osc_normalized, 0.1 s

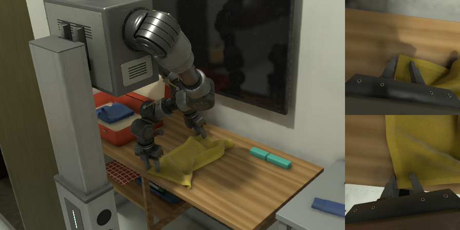R 221 24 776, 20 6 -98, 30 -95 0, 37. L 560 62 778, 37 -6 -93, -15 -99 0, 37. Base. Camera -670 -1122 1727, 60 67 -44, 72 -69 -7

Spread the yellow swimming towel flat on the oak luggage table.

[0.000, 0.000, 0.000, 0.000, 0.000, 0.000, 0.32, 0.000, 0.000, 0.000, 0.000, 0.000, 0.000, 0.33, 0.000, 0.000, 0.000]
